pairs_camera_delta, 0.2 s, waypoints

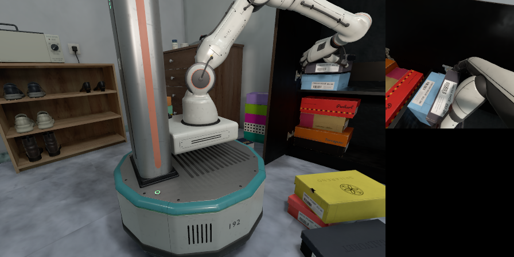R 710 -335 935, 70 24 68, -65 -20 74, 136, tips 22 -27 169, 31 158 171, 7 157 175, -17 162 164, -40 144 147. Base. Camera 614, -4 -95 -31

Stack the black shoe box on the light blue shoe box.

position x=+7 y=+0 z=+6 rotation rx=+0.4 ry=+0.2 rz=-0.5 thumb thumb_x=-6 thumb_y=+26 thumb_z=+5 index index_x=+0 index_y=-25 index_z=+7 middle middle_x=-1 middle_y=-19 middle_z=+2 ring ring_x=+0 ring_y=-2 ring_z=+1 little little_x=+1 little_y=+0 little_z=+0 | base forward=+0 left=+0 turn_left=+0.0
